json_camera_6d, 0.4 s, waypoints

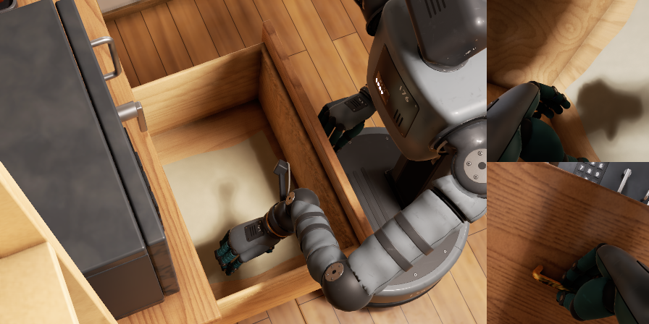R 177 -19 1699, -44 77 47, -70 4 -72, 0, tips 16 41 124, 21 54 125, 5 47 123, -12 47 122, -26 53 110. L 8 185 1661, 2 52 86, 98 -17 8, 73, tips 15 -3 124, 21 -91 126, 4 -91 125, -12 -91 121, -28 -93 108. Camera 2126, 1 -37 -93
{"right": {"position": [0.177, -0.019, 1.699], "rotation": [0.571, 0.639, -0.516, -0.695, 0.042, -0.717], "gripper": 0.000, "thumb": [0.016, 0.041, 0.124], "index": [0.021, 0.054, 0.125], "middle": [0.005, 0.047, 0.123], "ring": [-0.012, 0.047, 0.122], "little": [-0.026, 0.053, 0.110]}, "left": {"position": [0.008, 0.185, 1.661], "rotation": [-0.181, -0.839, 0.513, 0.983, -0.166, 0.075], "gripper": 0.073, "thumb": [0.015, -0.003, 0.124], "index": [0.021, -0.091, 0.126], "middle": [0.004, -0.091, 0.125], "ring": [-0.012, -0.091, 0.121], "little": [-0.028, -0.093, 0.108]}}

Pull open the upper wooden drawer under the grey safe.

{"right": {"position": [0.179, -0.022, 1.699], "rotation": [0.566, 0.638, -0.522, -0.698, 0.034, -0.715], "gripper": 0.000, "thumb": [0.015, 0.037, 0.123], "index": [0.022, 0.058, 0.125], "middle": [0.005, 0.051, 0.122], "ring": [-0.012, 0.052, 0.122], "little": [-0.028, 0.058, 0.110]}, "left": {"position": [0.008, 0.185, 1.661], "rotation": [-0.182, -0.839, 0.512, 0.983, -0.167, 0.075], "gripper": 0.073, "thumb": [0.015, -0.004, 0.124], "index": [0.021, -0.091, 0.126], "middle": [0.004, -0.090, 0.125], "ring": [-0.012, -0.091, 0.121], "little": [-0.028, -0.093, 0.108]}}
